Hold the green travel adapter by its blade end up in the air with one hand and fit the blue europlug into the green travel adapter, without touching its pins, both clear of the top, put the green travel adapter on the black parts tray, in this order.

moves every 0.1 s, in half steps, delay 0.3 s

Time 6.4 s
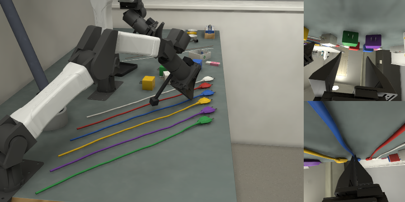C523 R531625548557568546437500578003 L506611616572565474534500594070

R455506465
R448506463
R446504463
R446506461
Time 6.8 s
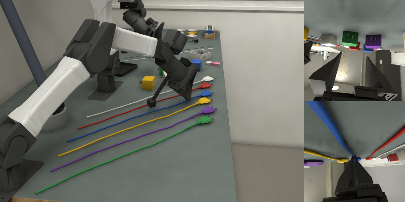C523 R528625546558567547437501578003 L506611616572565474534500594070

R451504466
R456502472
R464502478
R476502483
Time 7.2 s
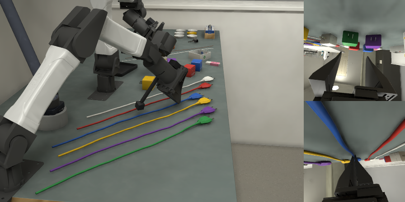C523 R519625540557568546437501578003 L506611616572565474534500594070

R484502490499502502540
R491502494499502502540
R497502497500500500540
hold
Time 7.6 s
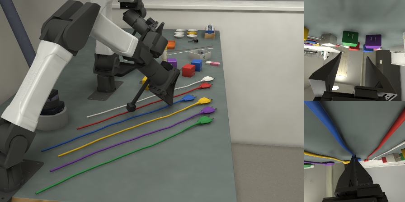C523 R513625536557568546437501578003 L506611616572565474534500594070

hold
R495502503
R495494503
R497478503
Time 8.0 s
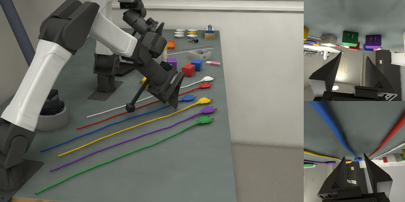C523 R513625535558568545438502578052 L506611616572565474534500594070

R507462512
R528448528502500499500
R545450541
R550466546502498499500
R544482539502498499500
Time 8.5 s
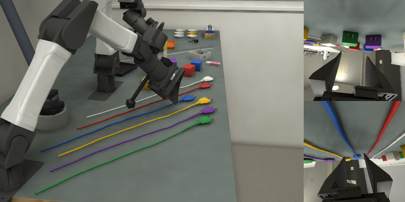C523 R514621536558568545437501578052 L506611616572565474534500594070

R531492525
R519496513
hold
R503500503
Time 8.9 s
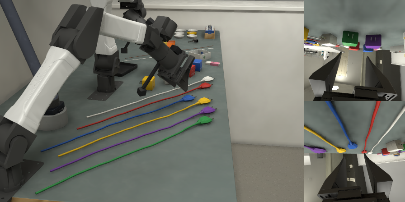C523 R523614544559566547437500578052 L506611616572565474534500594070

R502502501500500500500
hold
hold
hold
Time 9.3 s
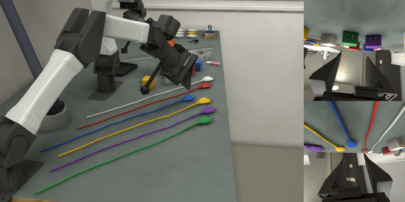C523 R525614546559566547437500578052 L506611616572565474534500594070

R504514501 L505510491497500503500
R510526503 L509522482494498507500
R514538508 L511538476493498511500
R518542511501498498500 L511548476493498511500
R514540510 L511548482496498507500
R511532507 L509542490
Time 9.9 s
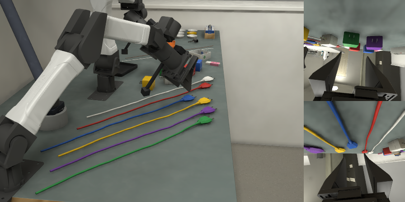C523 R525616546559566547437500578052 L506612615571566473534502594070

R507524506 L505532495
R503516503 L502522499
L502512501
R501502502500500500500
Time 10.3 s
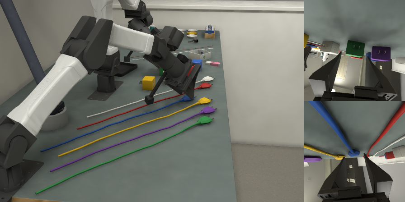C523 R528623547559565548437501577052 L508621611568568472533506594070

L501502498
R502502501
hold
hold
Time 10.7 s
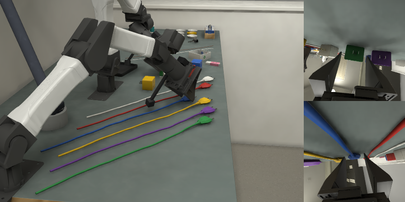C523 R528625548559565547437501578052 L509624611568568472533506594070

R500502500500500500460 L500500500500500500460
R500502500500500500460 L500500500500500500460
R501504498500500500460 L500500500500500500460
R501504498500500500490 L500500500499500502490
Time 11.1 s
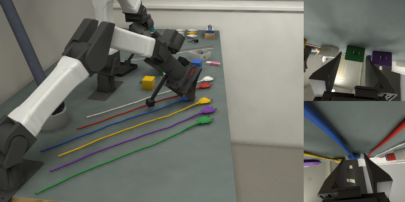C523 R529625548559565547437501578052 L509624611568568472533507594069

R498494499498498501490 L500490500499502502490
R498478499498492501490 L500472500500504500490
R498448499500484500500 L499446496500510500500
R497422497500476500500 L501418490500516500500
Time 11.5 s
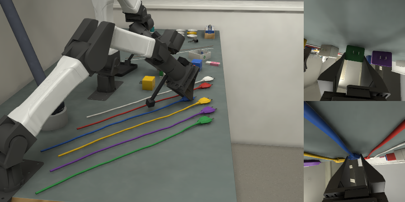C523 R529625548559565548437501578034 L509624611567568472533507594049

R490412491500468500500 L499412471500524500500
R482424481501464498500 L495428441501532498500
R474448472500460500500 L491454417498538499500
R470466465498460499500 L490474404498540499500
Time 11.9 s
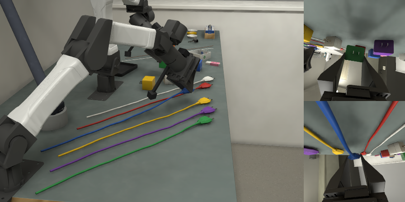C523 R528615547553566553428501570034 L509613610565569467539507592049

R469478463498460499500 L490486398500542500500
R466486458500460500500 L489492394501542498500
R466490458500458500500 L489494394501542498500
R465490460500458500500 L489494394500542500500
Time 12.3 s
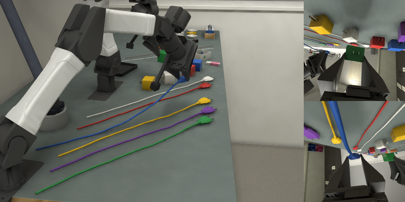C523 R524605542538566565413502549034 L507605594555568452560508579049

R465490462500458500500 L487492393500542500500
R465488462500460500500 L488492391498540499500
R465488460500460500500 L488492389498540499500
R466488458500460500500 L488492391498540499500
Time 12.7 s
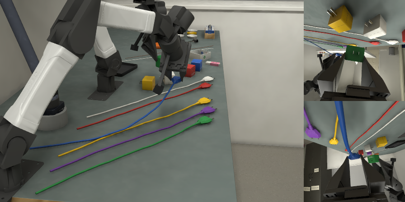C523 R517603535519566573403502525034 L506603575540568439580506560049

R468490458500460500500 L488492397498538499500
R471490463500464500500 L489494410499534502500
R476492473500474500500 L494496430499526502500
R484492481501482498500 L496496453499516502500
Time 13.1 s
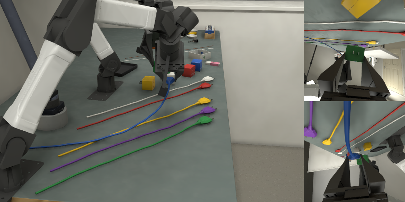C523 R511602527500566575400502498034 L503602555523568431593506536049

R492494490501490498500 L501498473498508499500
R495496497 L502498486
R498496499500498500500
R498498499 L501498498500500500500
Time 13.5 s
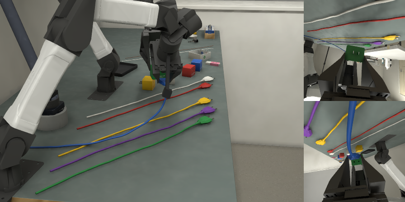C523 R507601522488567574402502482034 L502602543511568428597507521049

hold
hold
R499496510502498501500
R497492518
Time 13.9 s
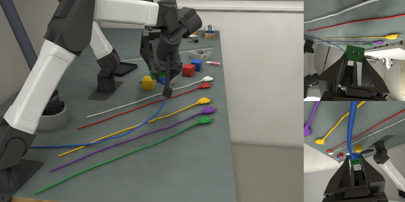C523 R506600522487567573402502481034 L502601542510568428598507520049

R498488524504500501500
R495490528503500503500
R496492522503500503500
R498494514
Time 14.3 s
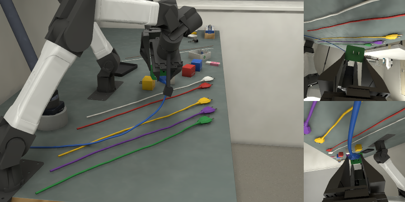C523 R506599524487566574402502481034 L502601542511568428598507520049

R500496508
hold
hold
hold
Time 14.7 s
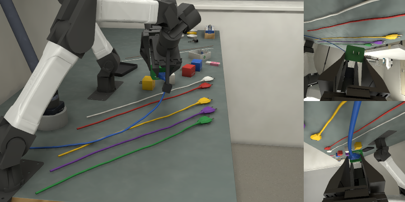C523 R506598527486565575402501481034 L502601542511568428598507520049

hold
R501500504
R500502508
R499502510
R497502510
R497500510
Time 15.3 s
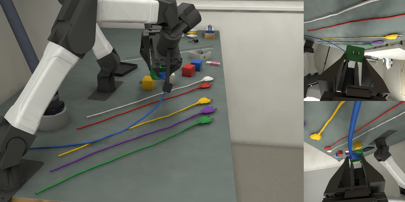C523 R506598528486565575402501481034 L502601542511568428598507520049

R499500510
R499498512
R498498514
hold
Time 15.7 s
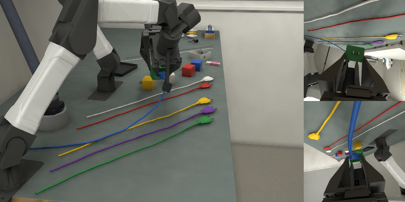C523 R506598529486565575402501481034 L502601542511568428598507520049

hold
R498496508502500499500
R498498508
hold
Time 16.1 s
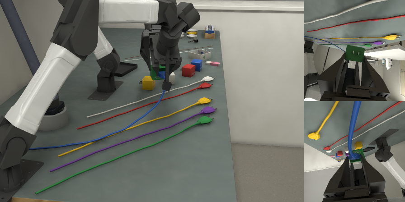C523 R506598531487566574402501481034 L502602542511569428598506521049

hold
hold
R490490520512494501500 L504490486490504497500
R484484537521488499500 L505484481487504494500
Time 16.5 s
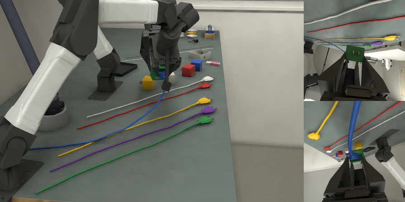C523 R506598531487566574402502482034 L502602543511570429598506521049

R478476550525486498500 L507480473483506493500
R474466559525484498500 L509474465477508492500
R469456568530478498500 L511468457472512490500
R461444583536472495500 L512460447464514488500
R454434593545468495500 L515452438458516487500
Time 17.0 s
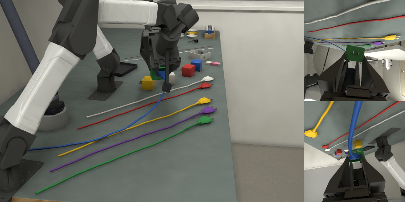C523 R505598533486562577402503480034 L502602543511569429598506521049

R449424598549464494500 L516446432453518483500
R450420603553464494500 L517442428451518483500
R452420601553464494500 L517442430
R465434584545470495500 L518452441459514485500
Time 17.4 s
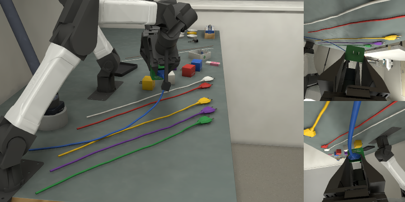C523 R504598536485562577402503479034 L502601542510569428598506520049

R481446563538478496500 L519462453466510487500
R491462543530486498500 L517474467476506489500
R500480523519492499500 L516486479486502492500
R508494502508498502500 L512494495495498497500
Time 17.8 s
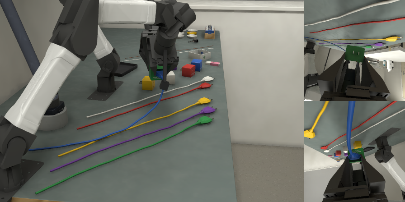C523 R503598536485564575402502479034 L502602542509570429598507519049

R510504484499504504500 L507502506502494499500
R509506482497504503500 L506502508
L504502507504496499500
L507502506
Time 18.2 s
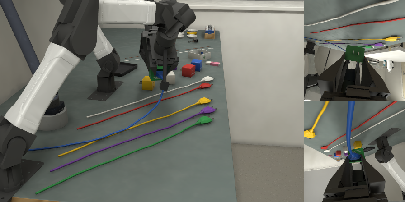C523 R504599535487565575402502481034 L501602543509571430598507519049

hold
R501504490497504503522 L505502505502496499500
R499500498499502502500 L506500502501498498500
R497496505502498501500 L505498497499498498500
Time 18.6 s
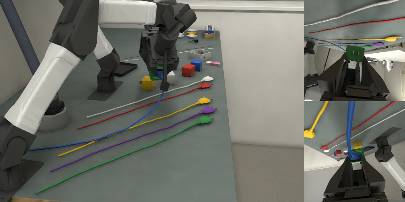C523 R505599534487564576402502481034 L501602543509571430598507520049

R496496507 L505496495
R499496502 L503498497498500499500
R502490494 L502498499
R501476488 L502498501498500499500
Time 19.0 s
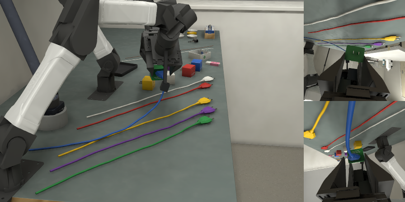C523 R505599534487564576402502481056 L502602543510570430598507521049

R504458470 L504500507498494499500
R508442455 L509502521500488500500
R510442449 L515506545500478500500
R509450451 L519508569502468501500
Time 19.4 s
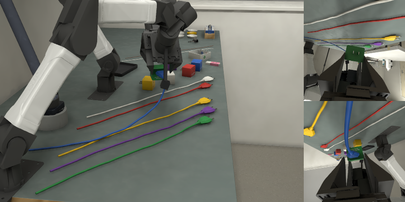C523 R505597533486563576402502481056 L502602543510570430598507521049

R506464462 L519510584502460501500
R503476474 L518510588500458500500
L514508589498458499500
R500494494 L507506589498456499500
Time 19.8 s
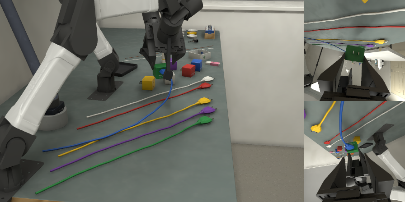C523 R507587525486563576402502481056 L505603551520571432594507534049

L500506587498456499500
L494508585496456499500
L488508584497458497500
R500496500 L482508584499458498500
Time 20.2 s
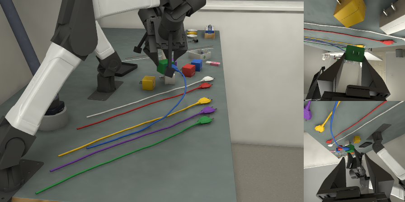C523 R507584521486564576402502481056 L507605568538572441580507559049

L474506582499456498500
L469506579497456497500
L463504575497456497500
L456504571499456498500
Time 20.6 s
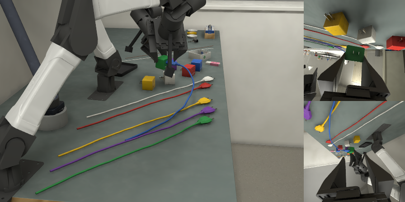C523 R507584521486564576402502481056 L505607584553571454560507580049

L451506568499456496500
L448508563499456496500
L446508556499456496500
L444506553499456496500
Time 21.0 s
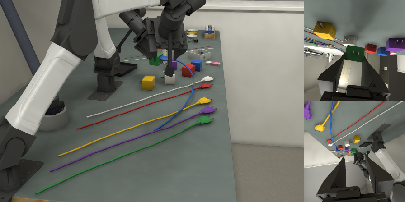C523 R507584521486563576402502481056 L498608599565571471534507594049

L437506549499456496500
L432504546501456496500
L429504541501456496500
L428506537501456496500
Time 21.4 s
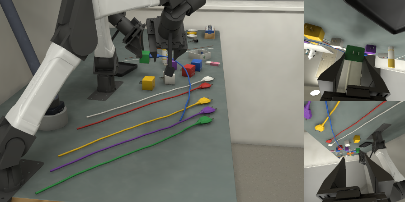C523 R507584521486563576402502481056 L487610610571569491506507600049

L434506530501460496500
L442504524501466496500
L456502517503474497500
L472502513502482499500
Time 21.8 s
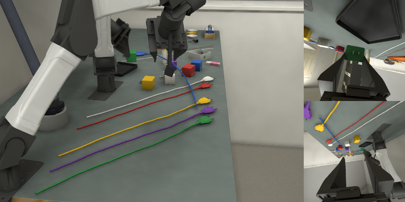C523 R507584521486563576402502481056 L474611617572568511477507597049

L488500507
L495500505501496498500
hold
hold
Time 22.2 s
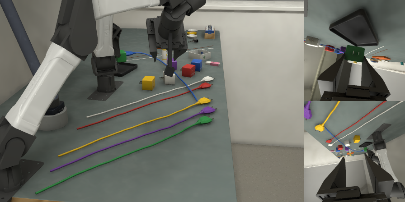C523 R507584521486563576402502481056 L465612620569568525461507592049

hold
hold
L501512502501502498500
L501526504501504498500
L501536502
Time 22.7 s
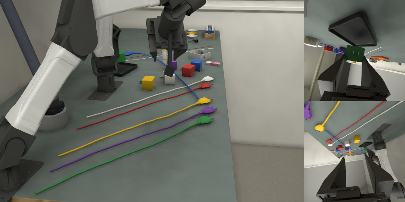C523 R507584521486563576402502481056 L464612621569568525459507591049

L501538502500502500500
L502534501
L502528501
L502520501
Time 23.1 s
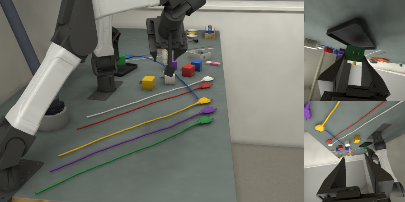C523 R507584521486563576402502481056 L464616621569568524461508592049

L502514501
hold
hold
hold
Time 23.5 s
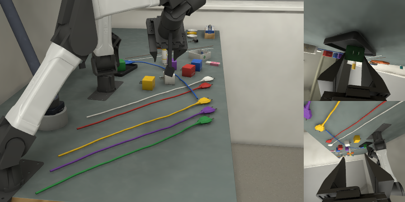C523 R507584521486563576402502481056 L464622621569568524461508592049

L497504497498500501517
hold
L498504499
L496500499499500502500
